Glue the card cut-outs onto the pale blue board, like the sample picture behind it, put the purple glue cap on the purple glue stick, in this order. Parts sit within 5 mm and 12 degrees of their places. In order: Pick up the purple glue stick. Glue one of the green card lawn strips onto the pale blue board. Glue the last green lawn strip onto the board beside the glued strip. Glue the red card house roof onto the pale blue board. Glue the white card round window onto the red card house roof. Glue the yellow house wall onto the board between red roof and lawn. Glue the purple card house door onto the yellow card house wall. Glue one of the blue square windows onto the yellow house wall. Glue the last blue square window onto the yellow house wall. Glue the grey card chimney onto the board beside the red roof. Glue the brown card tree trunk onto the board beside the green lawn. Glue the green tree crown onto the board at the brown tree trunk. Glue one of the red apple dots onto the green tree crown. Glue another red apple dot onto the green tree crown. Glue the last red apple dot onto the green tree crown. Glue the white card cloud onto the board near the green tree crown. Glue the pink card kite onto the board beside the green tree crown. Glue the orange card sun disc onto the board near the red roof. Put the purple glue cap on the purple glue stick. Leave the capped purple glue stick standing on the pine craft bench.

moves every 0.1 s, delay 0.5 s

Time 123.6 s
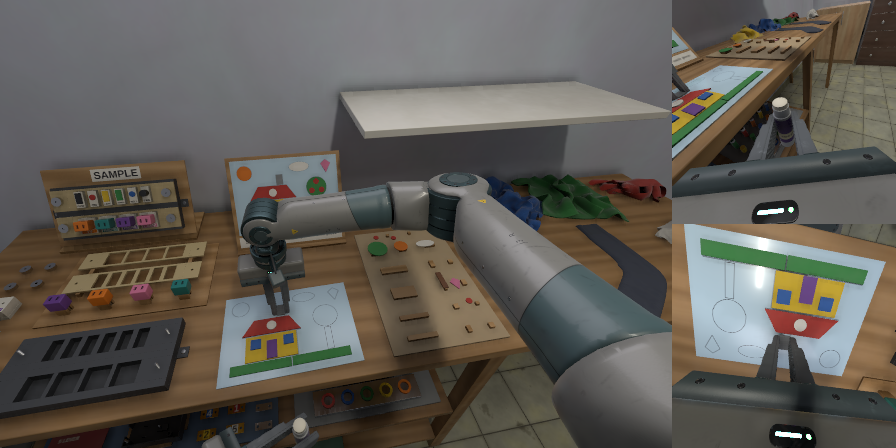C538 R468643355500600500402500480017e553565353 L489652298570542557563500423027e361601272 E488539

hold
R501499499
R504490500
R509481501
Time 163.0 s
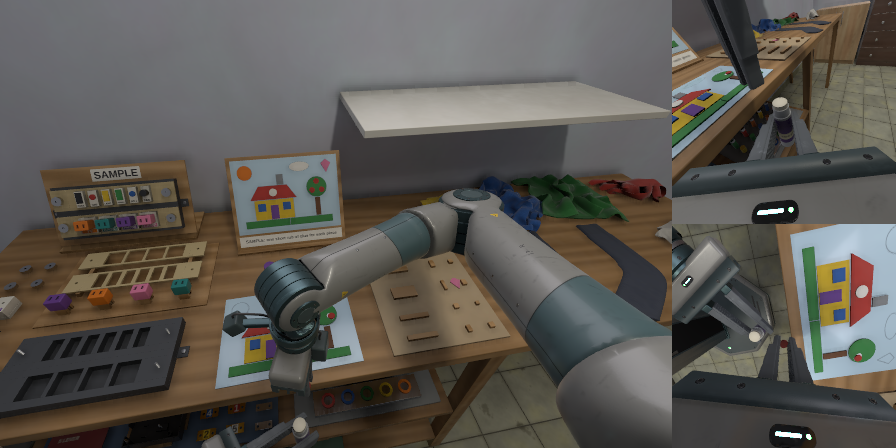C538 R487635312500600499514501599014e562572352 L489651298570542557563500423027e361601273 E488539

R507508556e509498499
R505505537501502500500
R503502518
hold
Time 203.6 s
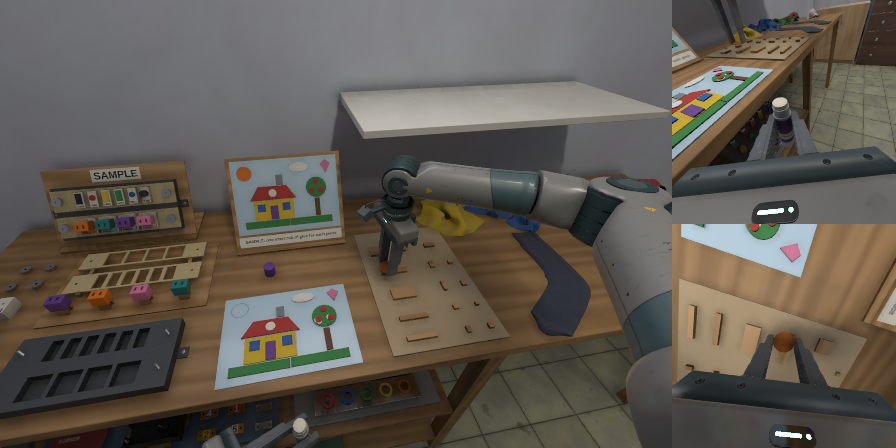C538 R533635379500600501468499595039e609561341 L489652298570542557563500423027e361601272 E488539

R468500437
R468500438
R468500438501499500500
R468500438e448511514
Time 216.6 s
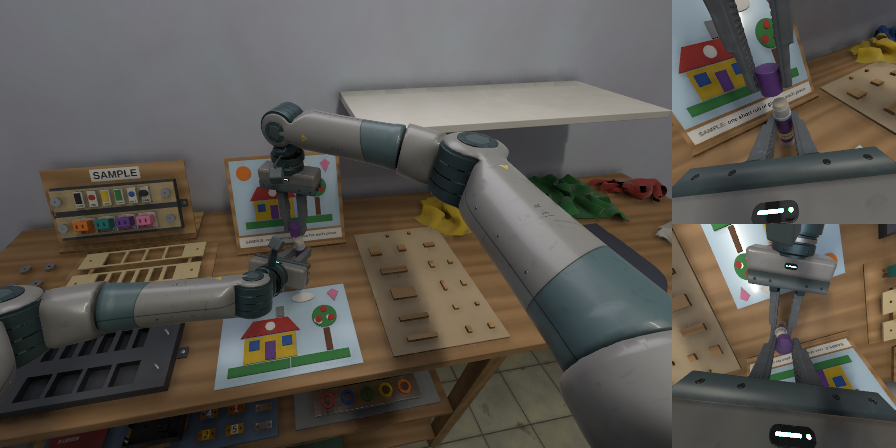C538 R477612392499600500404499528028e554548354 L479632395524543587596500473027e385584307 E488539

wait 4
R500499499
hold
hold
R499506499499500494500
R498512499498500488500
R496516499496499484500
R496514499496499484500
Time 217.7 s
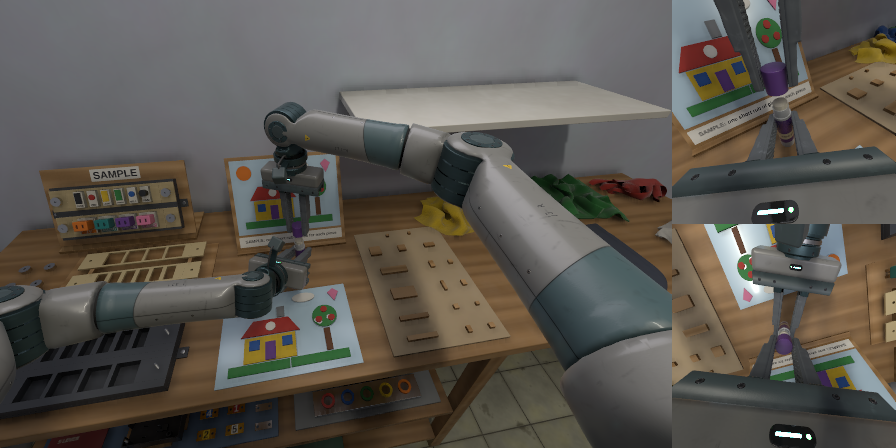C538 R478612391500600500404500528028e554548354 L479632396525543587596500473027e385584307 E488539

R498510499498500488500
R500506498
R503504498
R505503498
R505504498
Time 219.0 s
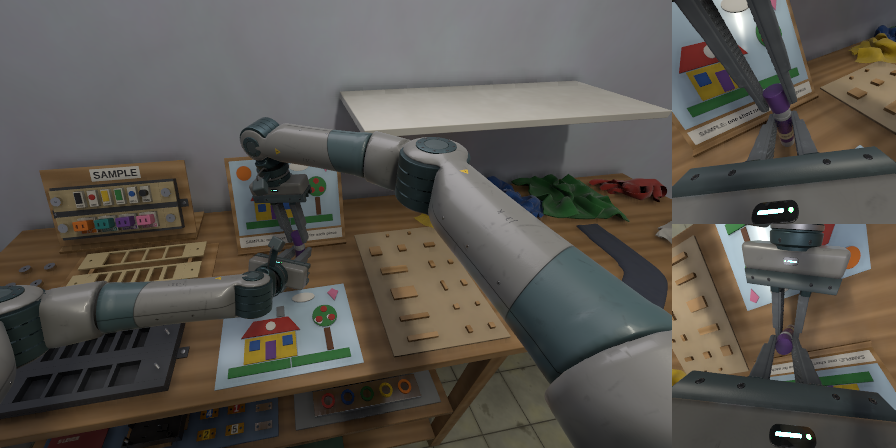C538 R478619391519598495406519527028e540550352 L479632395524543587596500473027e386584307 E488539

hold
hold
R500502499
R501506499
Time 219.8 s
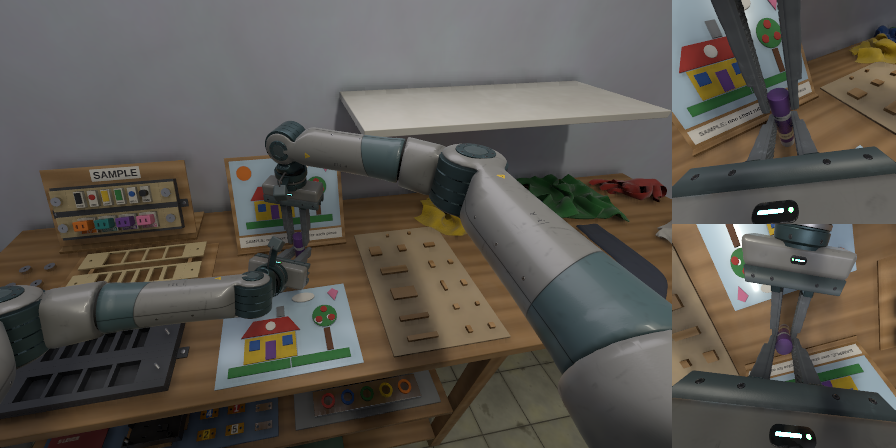C538 R477621391500600500404500527028e554553354 L479632396524543587596500473027e385584307 E488539

hold
hold
hold
R501507499
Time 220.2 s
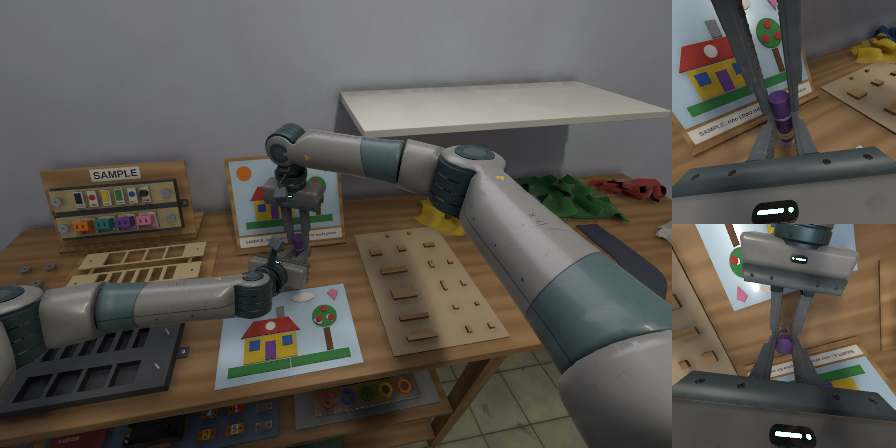C538 R477622391500600501404500527028e554554354 L479632396524543587596500473027e385584308 E488539

R501498499
R500496499
hold
hold
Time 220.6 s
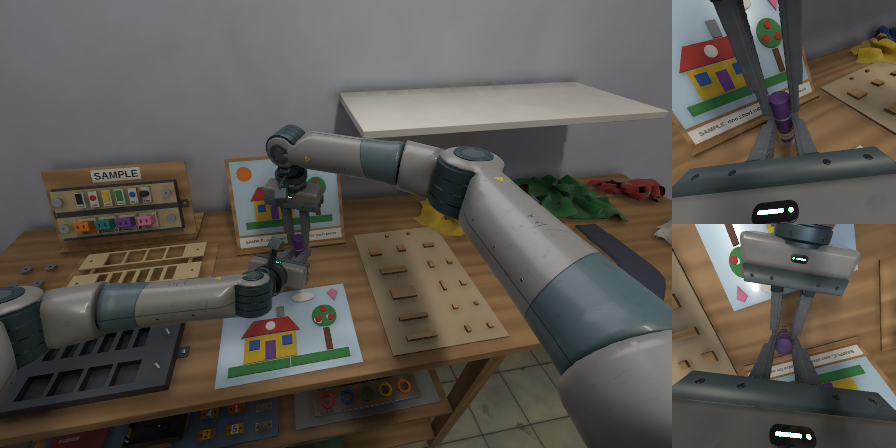C538 R477622392500600501404500527028e554554355 L479632397524543587596500473027e385584308 E488539

hold
hold
hold
hold
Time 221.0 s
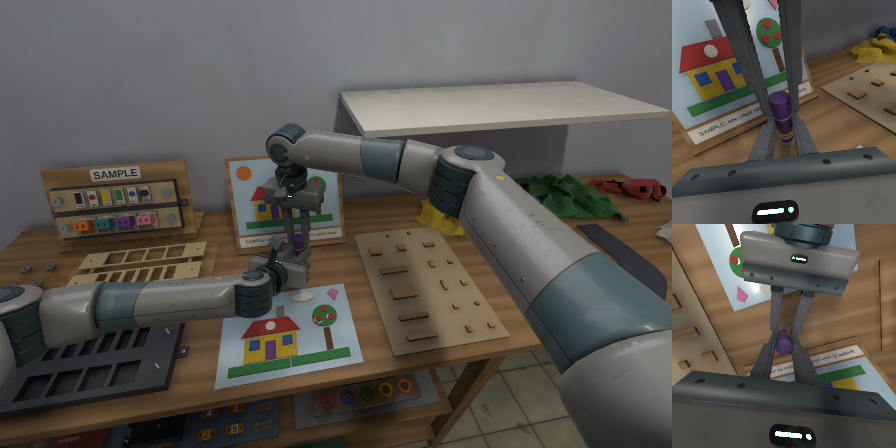C538 R477622391500600500404500527028e554554354 L479632396524543587596500473027e385584307 E488539

hold
hold
R501499499
R501500499
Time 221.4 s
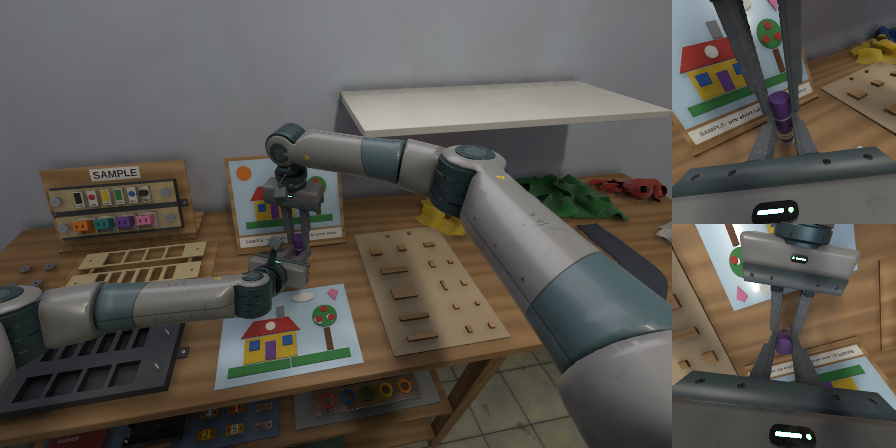C538 R477622391500600501404500527028e554553354 L479632395524542587596500473027e385584307 E488539

hold
R500500499500500500511
R500499499
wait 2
R501497499
R501483499
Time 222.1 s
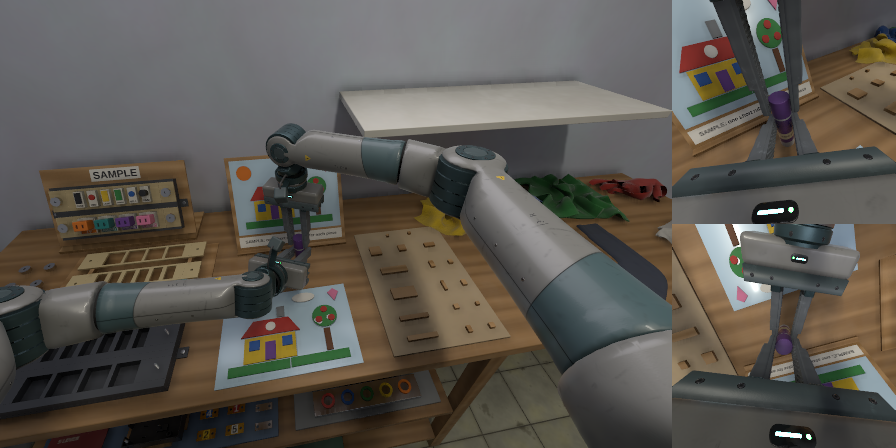C538 R477622391500600500404500527031e554554354 L479632395524543587596500473027e385584307 E488539

R503468497500500500511 L500500499500500500523
R514458490
R528457482 L500499497
R538464475 L497492487
R541472474 L494486474
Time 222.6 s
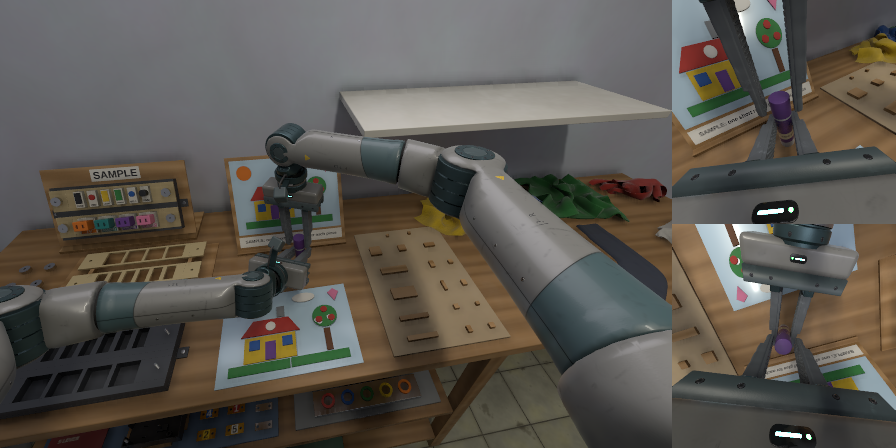C538 R477622391500600500404500527039e554554354 L479632396524543587596500473027e385584307 E488539

R529483480 L489477459
R515492489 L486471450
L486468448
L487471452
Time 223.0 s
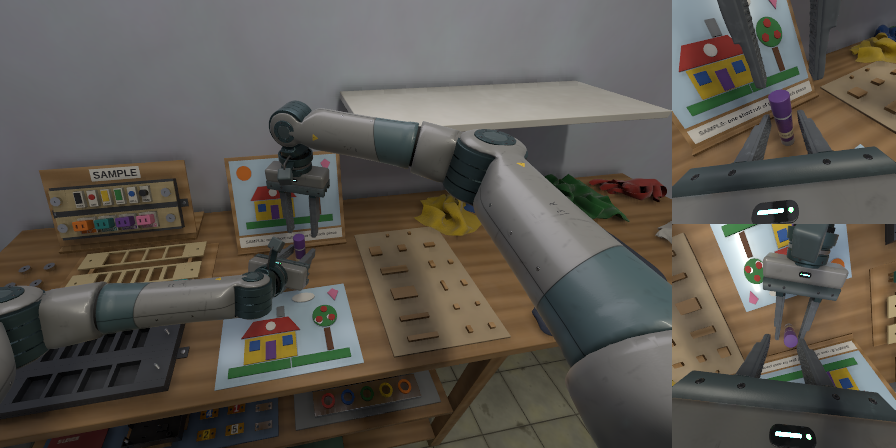C538 R483609388500600501404500527050e559547354 L479632395524543587596500473050e385584307 E488539

L491480467
L496489483
hold
R501499499
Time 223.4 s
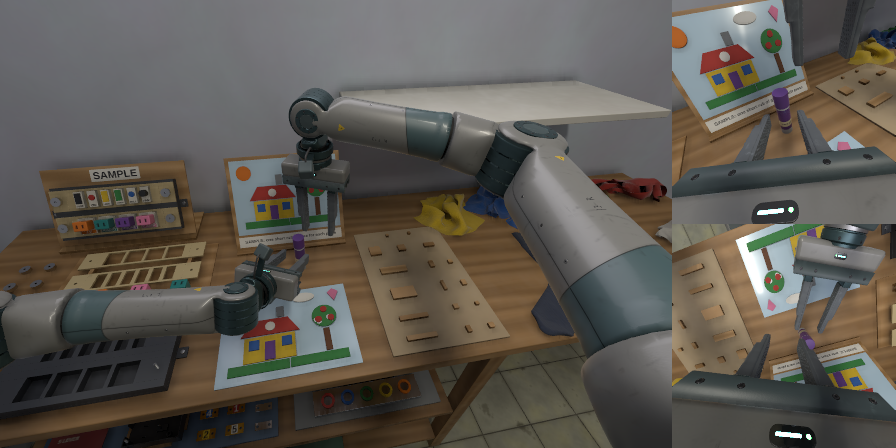C538 R491603382500600501404500527050e571544353 L475625382524543587596500473050e378582304 E488539

hold
hold
hold
hold
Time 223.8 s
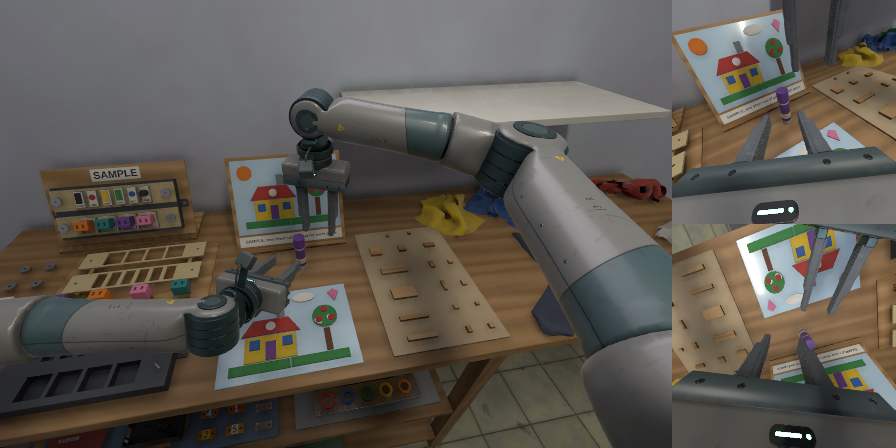C538 R491603382500600500404500527050e571544353 L472619372524543587596500473050e373579300 E488539

hold
hold
hold
hold
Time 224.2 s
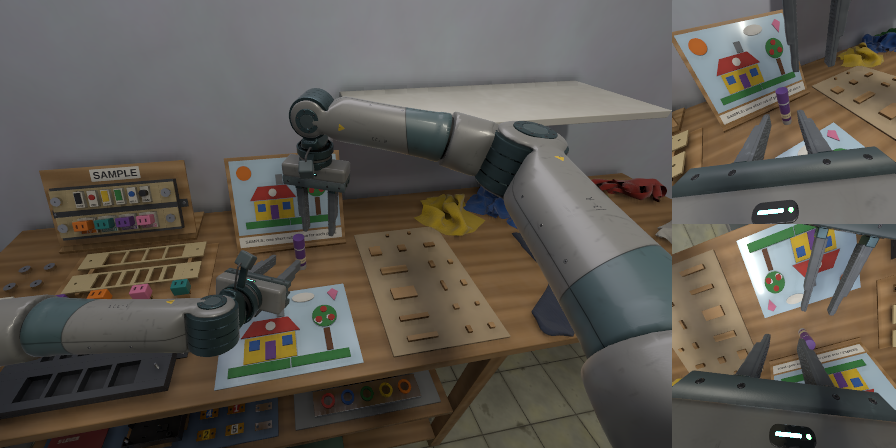C538 R492603382500600500404500527050e571544353 L472619372524543587596500473050e373579300 E488539

hold
hold
hold
hold
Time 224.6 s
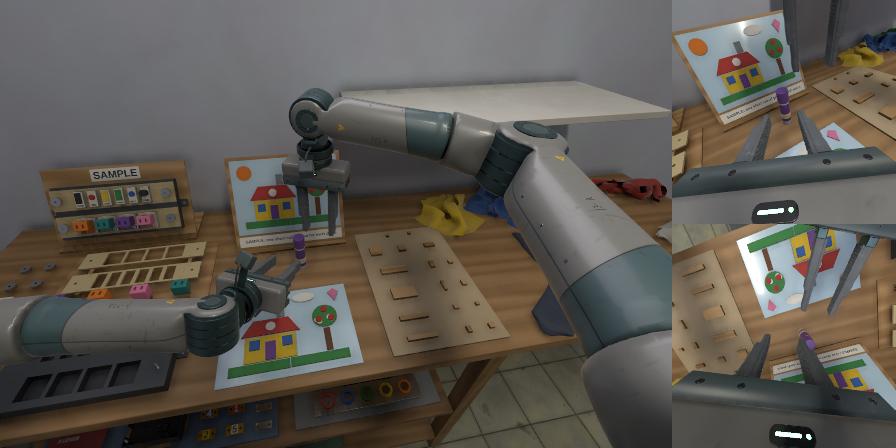C538 R492603382500600500404500527050e571544353 L472619372524543587596500473050e373579300 E488539

done
